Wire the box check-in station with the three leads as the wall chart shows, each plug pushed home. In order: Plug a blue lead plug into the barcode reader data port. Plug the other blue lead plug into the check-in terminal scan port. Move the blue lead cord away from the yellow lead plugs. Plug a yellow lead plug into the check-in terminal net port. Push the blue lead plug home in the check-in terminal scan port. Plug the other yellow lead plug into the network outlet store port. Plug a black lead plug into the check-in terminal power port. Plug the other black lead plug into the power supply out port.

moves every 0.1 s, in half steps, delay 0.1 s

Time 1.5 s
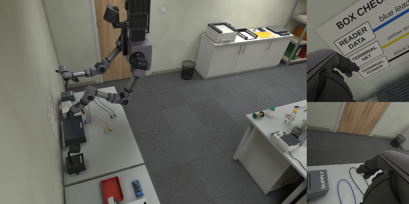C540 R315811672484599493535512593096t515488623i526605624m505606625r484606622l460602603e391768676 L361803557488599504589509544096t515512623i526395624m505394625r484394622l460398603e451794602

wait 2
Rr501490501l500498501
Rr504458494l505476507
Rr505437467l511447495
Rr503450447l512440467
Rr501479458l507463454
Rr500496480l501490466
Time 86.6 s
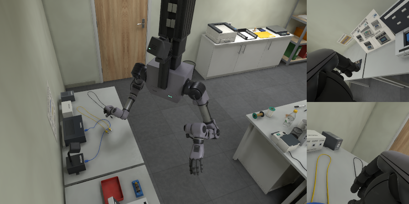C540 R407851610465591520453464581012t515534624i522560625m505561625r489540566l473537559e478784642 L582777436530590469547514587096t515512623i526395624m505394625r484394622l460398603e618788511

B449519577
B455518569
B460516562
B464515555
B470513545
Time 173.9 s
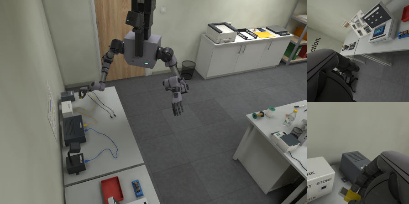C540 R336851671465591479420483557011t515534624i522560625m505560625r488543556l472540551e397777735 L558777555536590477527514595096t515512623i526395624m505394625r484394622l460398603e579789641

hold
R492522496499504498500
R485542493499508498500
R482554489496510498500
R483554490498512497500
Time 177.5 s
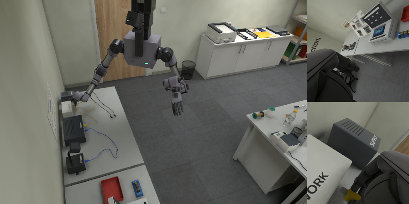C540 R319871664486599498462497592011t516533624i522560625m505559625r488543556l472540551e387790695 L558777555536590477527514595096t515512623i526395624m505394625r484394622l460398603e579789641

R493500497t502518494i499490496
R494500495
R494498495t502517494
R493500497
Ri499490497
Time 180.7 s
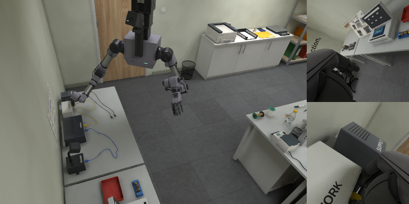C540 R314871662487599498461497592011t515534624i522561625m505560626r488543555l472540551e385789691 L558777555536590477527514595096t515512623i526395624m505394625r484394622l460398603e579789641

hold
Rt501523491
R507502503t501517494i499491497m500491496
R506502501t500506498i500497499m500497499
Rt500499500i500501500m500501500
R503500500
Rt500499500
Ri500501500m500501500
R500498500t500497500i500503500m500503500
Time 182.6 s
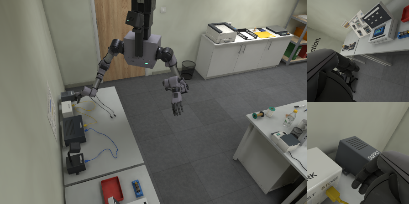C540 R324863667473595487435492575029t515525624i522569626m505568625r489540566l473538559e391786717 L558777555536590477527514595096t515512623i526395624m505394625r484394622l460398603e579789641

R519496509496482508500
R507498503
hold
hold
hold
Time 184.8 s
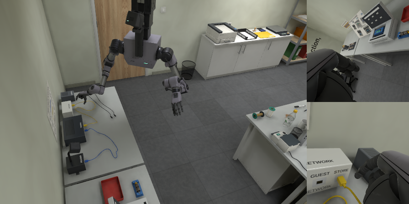C540 R336860663469592477412481543047t515506622i525591626m505543575r489540566l473538559e402783730 L558777555536590477527514595096t515512623i526395624m505394625r484394622l460398603e579789641

R542490477505464506500t500510490i500491487
R550488471505464506500t500510494i499491490
R561488468506462508500t500510498i499491495
R567488463503462508500i499490498
R569488462503464508500i499490500
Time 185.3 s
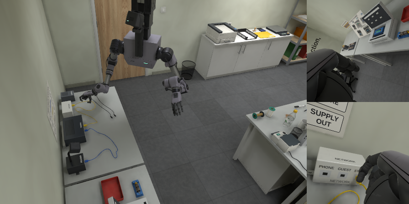C540 R349857656471592473404473510023t515521608i523574610m505543575r489540566l473538559e410782735 L558777555536590477527514595096t515512623i526395624m505394625r484394622l460398603e579789641

R571486461505464506500i500495500
R571486461505464506500t500503500i500496500
R569486462505462506500t500501500
R567488463505464506500t500502500
R563488464505466506500t500503500
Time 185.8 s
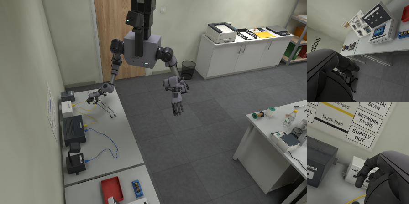C540 R367853646475591468408467478012t516526609i522564610m505543575r489540566l473538559e421782737 L558777555536590477527514595096t515512623i526395624m505394625r484394622l460398603e579789641

R556488469504470505500t500501499i500498499m500500499
R531494482501482502500t500504498i499494498m500500497r500500498l500500498
R511498495t500501500i500500501m500501500r500500501l500500501
Ri500502501m500500501l500500501
Rl500500501
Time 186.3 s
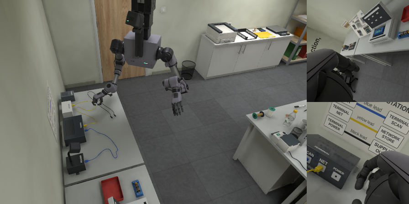C540 R379851640478591466416464459007t516530607i522560609m505544573r489540565l473538558e427782738 L558777555536590477527514595096t515512623i526395624m505394625r484394622l460398603e579789641

R500500500 B500501500
B497508500
B492520500
R506502501500500500500 B487534500
B482546501
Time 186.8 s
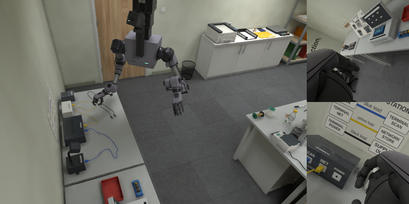C540 R381851640478591466416464459009t516529608i522563610m505543574r489540567l473538560e431782738 L561777556536590477527514595096t515512623i526395624m505394625r484394622l460398603e583789642

B480553501
B478557500
B479554500
B481549500
B485539500
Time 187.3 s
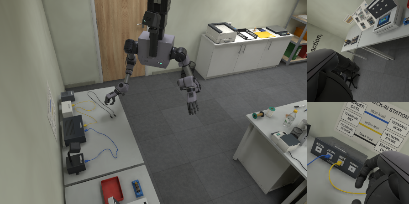C540 R411851644478591466416464459009t516529608i522563610m505543574r489540567l473538560e459782742 L590777559536590477527514595096t515512623i526395624m505394625r484394622l460398603e612789646

B490526500
B496512500
hold
hold
hold
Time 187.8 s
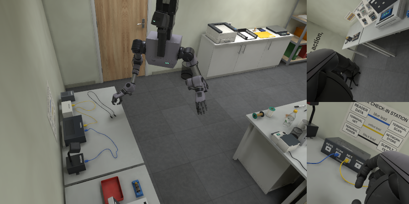C540 R424851645478591466416464459009t516529608i522563610m505543574r489540567l473538560e472782743 L603777561536590477527514595096t515512623i526395624m505394625r484394622l460398603e625789647

hold
hold
hold
R491528494501498494500
R482556489500496490500
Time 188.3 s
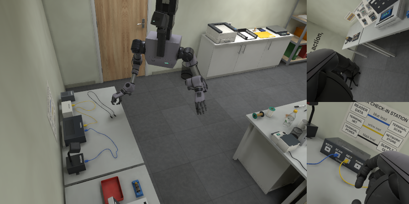C540 R423851645478591466416464459009t516529608i522563610m505543574r489540567l473538560e472782743 L603777561536590477527514595096t515512623i526395624m505394625r484394622l460398603e624789647

R473572483499494486500
R474572484499494486500
R478566486501496487500
R485550489500498490500
R491528494500498493500
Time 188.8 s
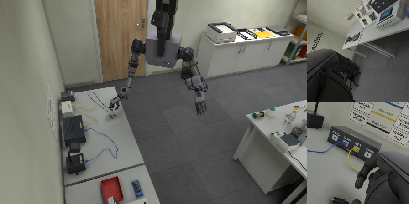C540 R418868642489593465415473455009t516529608i522563610m505543574r489540567l473538560e463787735 L603777561536590477527514595096t515512623i526395624m505394625r484394622l460398603e624789647

hold
hold
hold
R492512489506502488500
R485524479511506475500
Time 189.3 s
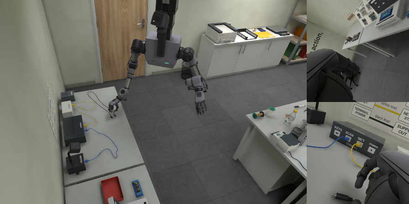C540 R417871641493593465414476454009t516529608i522563610m505543574r489540567l473538560e461788733 L603777561536590477527514595096t515512623i526395624m505394625r484394622l460398603e624789647

R483528473512506469500
R487530475512504469500
R488534479512504472500
R489536481510504476500
R495534489507502485500
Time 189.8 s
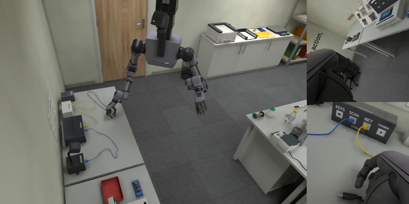C540 R414879635515595473410503457009t516529608i522563610m505543574r489540567l473538560e460794723 L603777561536590477527514595096t515512623i526395624m505394625r484394622l460398603e624789647

R499526496t500503500i500498500
R504514502t500506500i500495500
hold
R504508505i499495500
R504506505t499502500i500495500
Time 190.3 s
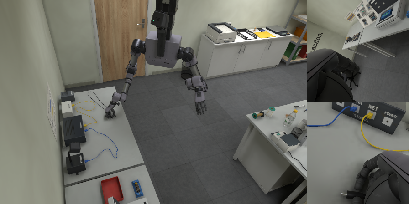C540 R413884634522595476410510458002t517535608i522559610m505543574r489540567l473538560e459795718 L603777561536590477527514595096t515512623i526395624m505394625r484394622l460398603e624789647

Rt499497500i500499500
Rt500503498i500496497m500500498r500500498l500500499
Rt501509495i500492494m500500497r500500497l500500497
Rt501513493i499489493m500500497
Rt501512494m500500497r500500497l500500498
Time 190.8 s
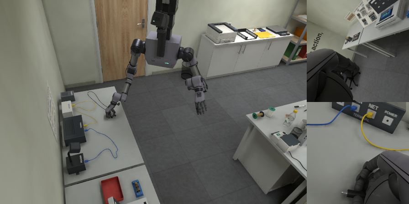C540 R414884634522595476410510458000t516535607i522556608m505544573r489541565l473538558e459795718 L603777561536590477527514595096t515512623i526395624m505394625r484394622l460398603e624789647

Rt501509496i499491496m500500497r500500497l500500498
Rt501505499i499495499m500500497l500500498
R498484501500502500500t502505498m500500497r500500497l500500498
R497464502500504500500t502507497i500494497m500500497l500501498
R489442505498512504500t502506497i500495497m500500497r500501497l500501498
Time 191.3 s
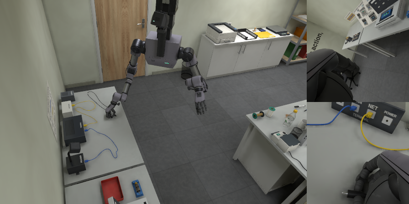C540 R414883634521595476410510459000t515535608i522556609m505544568r489541561l473538555e459795719 L603777561536590477527514595096t515512623i526395624m505394625r484394622l460398603e624789647

R483428510496522508500m500500497r500501497l500501498
R478424514495528511500t501507497i499494497l500501498
R473424514494532512500t501509496i499493496m500501498r500501498
R469434515493532515500t502510495i500492495l500501499
R465442516493532515500t502511494i499490494r500501499l500501499
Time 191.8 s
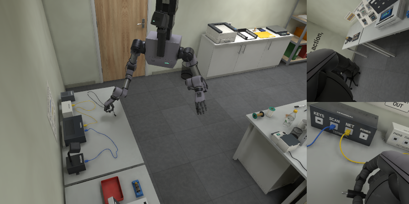C540 R409866637509595470403502477000t515535608i522556609m505544564r488542556l472539552e457791728 L603777561536590477527514595096t515512623i526395624m505394625r484394622l460398603e624789647

R457456519495532514500t502513493i499489493
R449468522494532512500t503513493
R446476524492534513500
R447480526495532514500i499488493
R450482524495530514500
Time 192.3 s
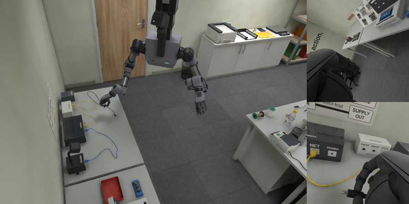C540 R396854642488593464401490507000t516536608i522556609m505545563r488543556l472540551e453788731 L603777561536590477527514595096t515512623i526395624m505394625r484394622l460398603e624789647

R451482521495530514500t502512494i499490494
R468488514497520510500
hold
R498500501500502500500
Rt502507496i499494496m500501499
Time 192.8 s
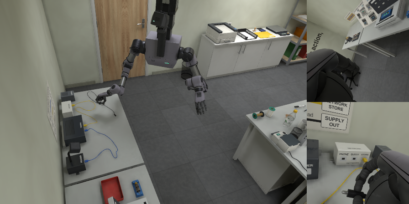C540 R386851646473590465405482526000t515536608i522556609m505545563r488543556l472540551e449787730 L603777561536590477527514595096t515512623i526395624m505394625r484394622l460398603e624789647

Rt502505497i500495497
hold
hold
hold
R498502501
